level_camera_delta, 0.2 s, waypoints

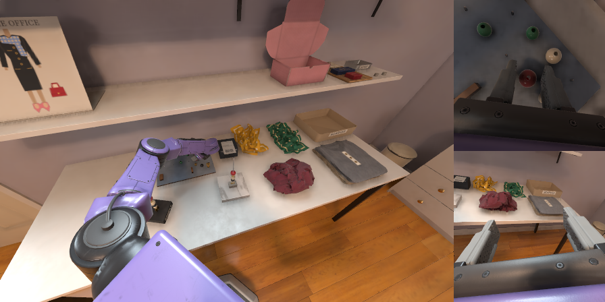R 530 384 -117, 3 12 99, 92 -38 2, 94. L -196 704 653, -54 76 34, 54 0 84, 38. Head 34 45. Camera 1543, 0 71 71, 100 0 0

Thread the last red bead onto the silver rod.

R500500500500500500500 L501508500500500500500
